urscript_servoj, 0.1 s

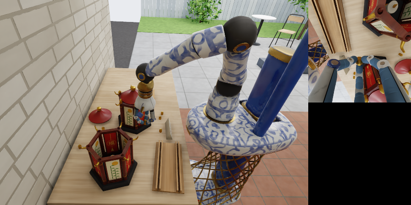R joints -56 36 -66 120 41 52 17, 443 22 208, -1 -2 -100, 64 -77 1, 12, tips 0 -15 146, 12 7 146, -12 6 147. Torso joints 591. Base. Camera 523 616 765, -16 -79 -60, -99 16 4
servoj([-0.9841, 0.6277, -1.1487, 2.0862, 0.7175, 0.9155, 0.2988])
rq_move(234)
set_thumb([0.000, -0.015, 0.146])
set_index([0.012, 0.007, 0.146])
set_middle([-0.012, 0.006, 0.147])
set_torso([0.591])
set_base([0.000, 0.000, 0.0000])

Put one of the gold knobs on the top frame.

servoj([-1.0003, 0.6918, -1.1266, 1.9266, 0.7308, 1.0176, 0.4649])
rq_move(255)
set_thumb([0.000, -0.007, 0.142])
set_index([0.001, 0.000, 0.140])
set_middle([-0.001, 0.000, 0.140])
